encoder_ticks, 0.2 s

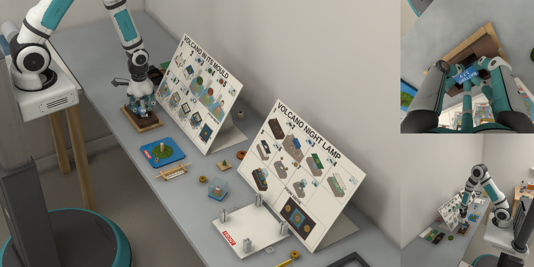R joints 8 32 132 1 16 -6, 427 -53 899, 0 0 -100, 100 -6 0, 19, tips 0 -22 146, 30 -10 146, 9 13 146, -9 13 146, -31 -10 146. Torso joints 785. Base. Camera -339 -1595 2196, 43 64 -64, 83 -56 0
2145,2414,3549,2061,2226,1979,19,0,-22,146,30,-10,146,9,13,146,-9,13,146,-31,-10,146,785,0,0,2048

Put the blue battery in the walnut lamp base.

2145,2420,3547,2061,2223,1978,4,0,-10,140,15,-9,140,10,4,142,-11,4,141,-15,-9,139,785,0,0,2048
